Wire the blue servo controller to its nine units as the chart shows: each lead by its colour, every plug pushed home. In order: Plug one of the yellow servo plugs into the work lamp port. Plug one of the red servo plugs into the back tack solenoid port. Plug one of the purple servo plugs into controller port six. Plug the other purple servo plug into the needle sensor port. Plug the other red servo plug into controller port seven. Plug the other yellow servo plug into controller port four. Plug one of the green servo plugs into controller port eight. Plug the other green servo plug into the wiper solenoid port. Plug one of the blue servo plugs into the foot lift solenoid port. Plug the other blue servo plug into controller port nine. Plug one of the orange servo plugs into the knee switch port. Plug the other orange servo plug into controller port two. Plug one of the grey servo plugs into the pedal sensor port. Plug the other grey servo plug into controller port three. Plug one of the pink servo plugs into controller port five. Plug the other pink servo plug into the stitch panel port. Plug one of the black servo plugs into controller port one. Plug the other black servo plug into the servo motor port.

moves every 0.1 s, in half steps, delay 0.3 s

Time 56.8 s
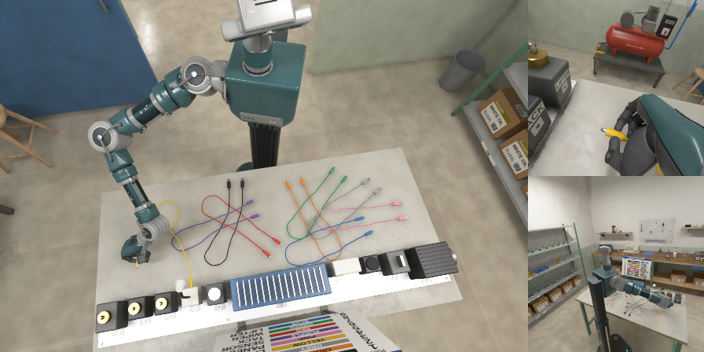C567 R381771282498591459400499503002t518534606i518557608m507545563r490542556l478541551e380687367

R479546543502504499500e500504510
R489538523t500504498
R498530511
R502514503
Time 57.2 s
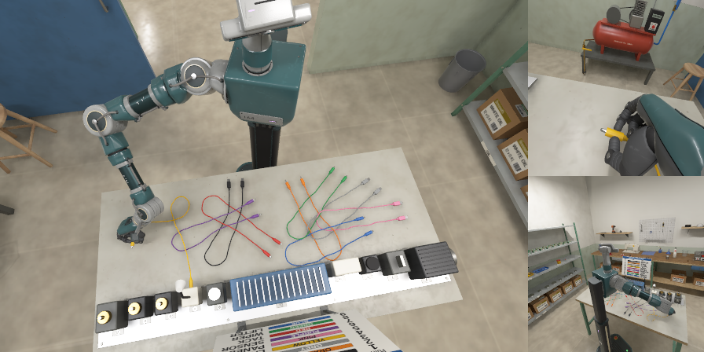C567 R372777299497591459400500508002t518534606i519557608m507545563r490543556l478542551e376685378

hold
hold
R504500502
R503502500
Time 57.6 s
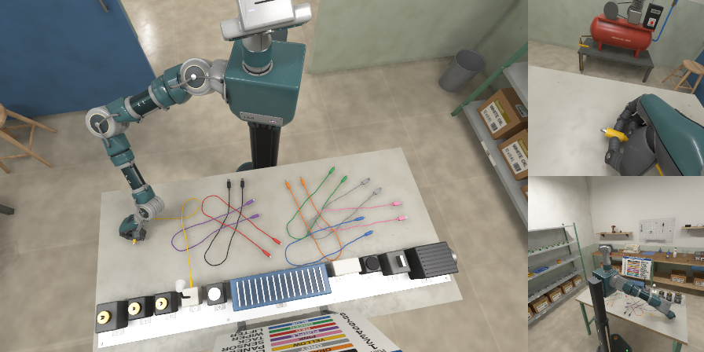C567 R371784302496591460400500509002t518534606i519557608m507545563r490543556l478542551e377687378

R503506500
R503508500500500503500
R502508503
R502508503
R501508502
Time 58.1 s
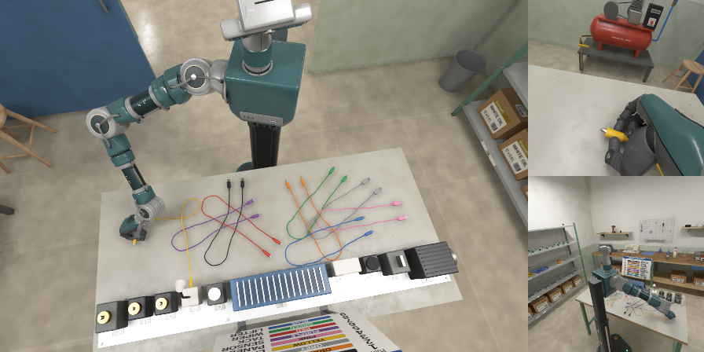C567 R371784301496591460400500509002t518534606i519557608m507545563r490543556l478542551e377687378

R501498502
Rt501505498i501494497
hold
R503498500
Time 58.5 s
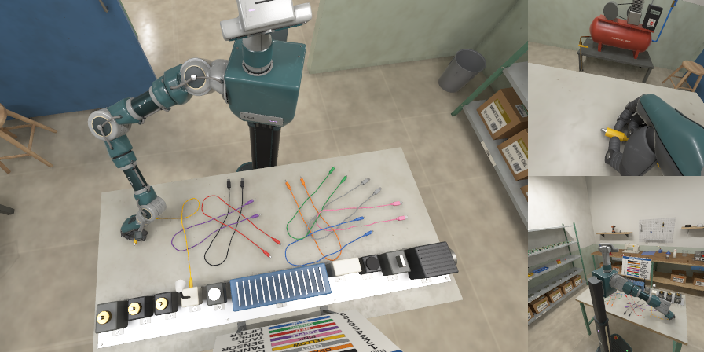C567 R371786302495591460400499509002t518534606i519557608m507545563r490543556l478542551e378689377

hold
hold
hold
Rt500502499i500497499
